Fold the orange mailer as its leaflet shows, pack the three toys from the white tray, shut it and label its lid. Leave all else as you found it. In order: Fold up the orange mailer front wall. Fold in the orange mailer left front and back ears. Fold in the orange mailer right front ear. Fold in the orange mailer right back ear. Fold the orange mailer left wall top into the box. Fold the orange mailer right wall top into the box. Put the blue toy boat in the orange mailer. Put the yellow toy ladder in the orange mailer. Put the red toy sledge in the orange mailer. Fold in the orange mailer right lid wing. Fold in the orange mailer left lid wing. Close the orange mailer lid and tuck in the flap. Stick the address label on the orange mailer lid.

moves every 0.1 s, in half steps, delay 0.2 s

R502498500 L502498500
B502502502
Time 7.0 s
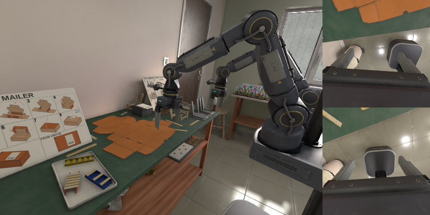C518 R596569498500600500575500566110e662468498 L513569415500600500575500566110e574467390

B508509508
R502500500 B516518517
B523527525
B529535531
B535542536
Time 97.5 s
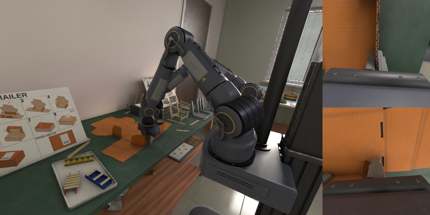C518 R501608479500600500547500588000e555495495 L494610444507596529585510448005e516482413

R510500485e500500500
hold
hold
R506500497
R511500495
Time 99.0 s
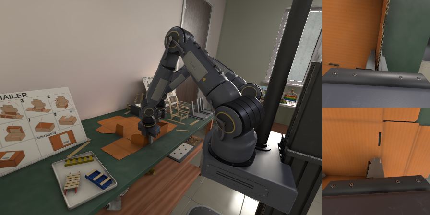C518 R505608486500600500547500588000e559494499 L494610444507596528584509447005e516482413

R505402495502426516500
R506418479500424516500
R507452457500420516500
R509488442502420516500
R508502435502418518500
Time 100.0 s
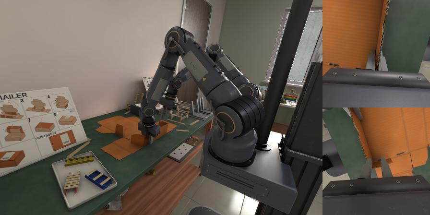C518 R511588473479597485427495568022e580486510 L494610444507596528584509447005e516482413

R500498496500498500500
hold
R500500500
hold
hold
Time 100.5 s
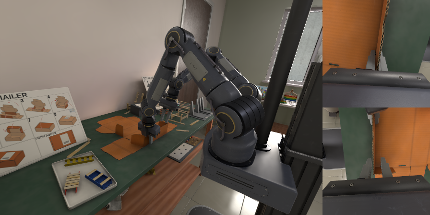C518 R512588468479596481415491552022e581488512 L494610444507596528585509447005e517482413

R505528495500508500500
R509558491500514500485
R503568490500510500500
R495566493
R491556495
R492544497
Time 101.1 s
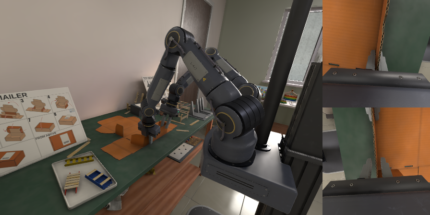C518 R513598467478596482418492557022e575491511 L494610444507596528585509447005e517482413

R490530501500498500500
R489514505498494498500
R487506508498492498500
R485504510500492498500 L504514498498500498513
R488514503 L505504495
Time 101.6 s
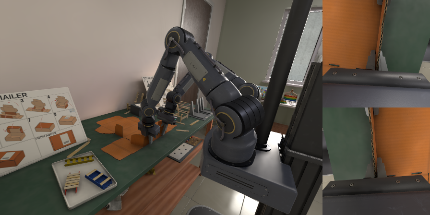C518 R510609467478596481417492556004e569499511 L494610444507596528585510448005e517482413

R494522499 L505494495
R500516496 L505486495500494500500
R504516498 L503476496500488500500
L501452492500490500500
L501424488
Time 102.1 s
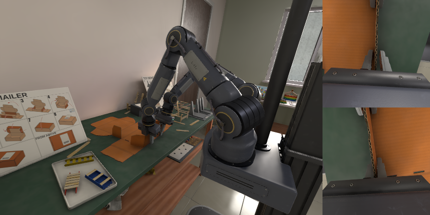C518 R507610469479596480415492553004e568502512 L494609443507596528586509449018e518481413

L502408480
L499410478
L500442486
hold
L500500498
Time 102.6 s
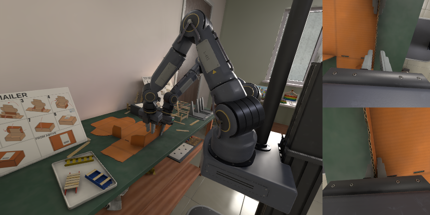C518 R507610469479596481415492553004e568502512 L494589439505596528588509453018e531468407

hold
L500500500
L498498504502500502500
L491496513506496503500
L481492526513492507500
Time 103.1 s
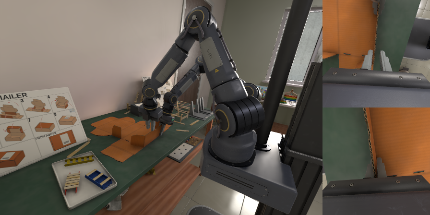C518 R507610469479596481415492553004e568502512 L494587439506596528588509453018e533467406

L468484538518486512500
L457476545522482517500
L447470547524476519500
L439464542522468519500
L431458532521462522500
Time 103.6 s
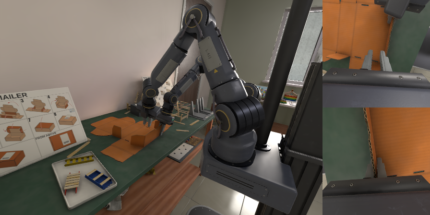C518 R507610469479596481415492553004e568502512 L487584447494591540590522463018e530466402

L432454518519458520500
L434454500514454514500
L441456481507448509500e480492452
L458464465500448502500e480494448
L473476447495446493500e482496452
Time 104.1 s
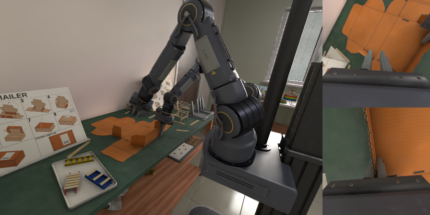C518 R507610469479596481415492553004e568502512 L469573454462580547591541503018e525464393

L489502439494444481500e478504464
L496534432494438468500e461518474
L506556429493434459500e447530478
L520558435495438454500e447534478
L534550446497444454500e451534476
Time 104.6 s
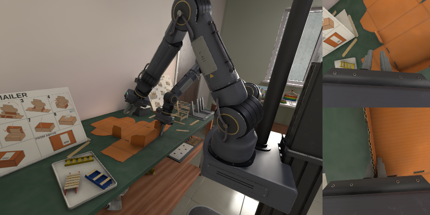C518 R507610469479596481415492553004e568502512 L462571440454587520581532549018e518465381

L541540459497454456500e457532477
L541526471497462462500e465528478
L536516482498472468500e474524481
L527510489499482476500e480518486
L515504494500488486500
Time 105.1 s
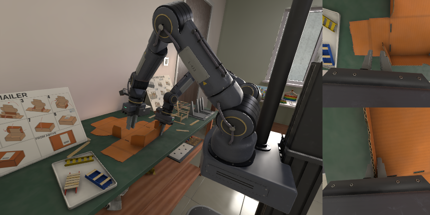C518 R507610469479596481415492553004e568502512 L471583427488599501556506583018e506473375

L508502497
hold
hold
hold
L499532492500500500482
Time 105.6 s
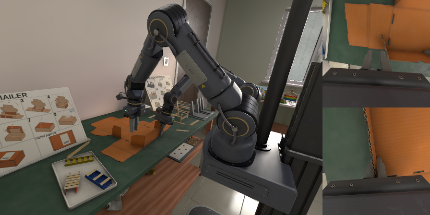C518 R507610469479596481415492553004e568502512 L474585425500600500548500588018e503475373

L498564486
L497574490
L498570498
L501564506
L501558512500500500500
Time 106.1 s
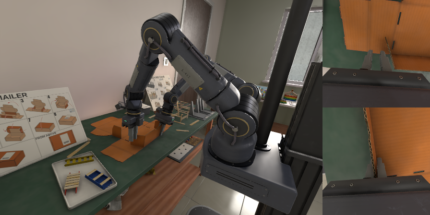C518 R507610469479596481415492553004e568502512 L474598424500600500548500588013e499480376

L502534530
L503510546
L509498555
L513498555
L522500550
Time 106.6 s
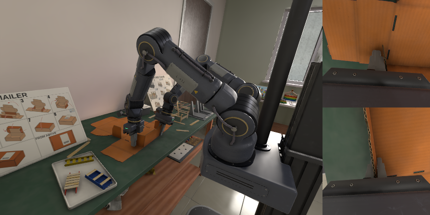C518 R507610469479596481415492553004e568502512 L474608432500600500548500588000e495489385

L532498545e508506529
L540498533
L549500524
L558500513
L559498501
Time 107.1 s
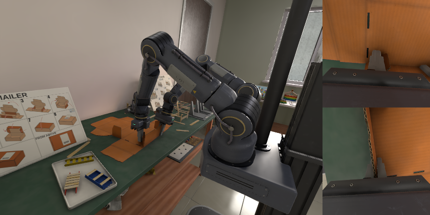C518 R507610469479596481415492553004e568502512 L482608443500600500548500588000e497490394

L536498496
hold
hold
hold
L479500492
L452500484
